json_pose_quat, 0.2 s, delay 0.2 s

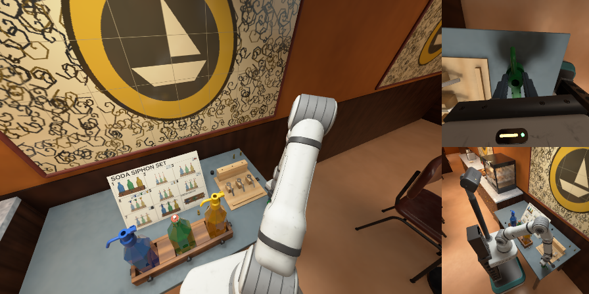R 382 -272 791, 0 -1 -100, -96 -28 0, 27. Base. Camera 5 126 1578, 73 -21 -65, -28 -96 0
{"arm": {"position": [0.382, -0.272, 0.791], "rotation": [0.002, 0.799, -0.601, 0.004], "gripper": 0.027}, "base": [0.000, 0.000, 0.000]}

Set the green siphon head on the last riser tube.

{"arm": {"position": [0.382, -0.272, 0.807], "rotation": [0.002, 0.799, -0.601, 0.005], "gripper": 0.018}}
